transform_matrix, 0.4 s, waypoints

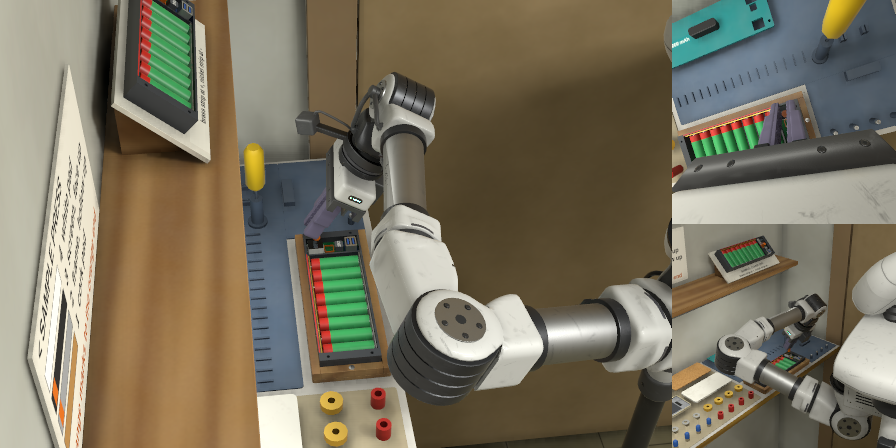R 599 -349 63, 47 -15 -87, -31 -95 -1, 9. Camera 899 635 1021, -23 -69 -68, -95 32 0
matrix: 0.829 -0.308 0.467 0.599 -0.271 -0.951 -0.146 -0.349 0.489 -0.006 -0.872 0.063; gripper: 0.009

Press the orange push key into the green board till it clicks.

matrix: 0.846 -0.210 0.490 0.584 -0.180 -0.978 -0.108 -0.342 0.502 0.003 -0.865 0.056; gripper: 0.008
